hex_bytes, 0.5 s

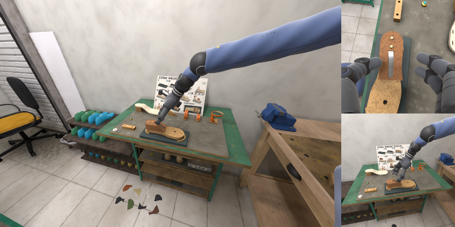R -62 352 563, -51 85 11, 21 0 98, 67, tips 0 -44 172, 15 46 176, -15 46 176. Base. Head -9 30. Camera 474, 0 50 87, 100 0 0

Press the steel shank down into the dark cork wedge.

8B593D8288097FE801885800800800800800800800800800800800800800800
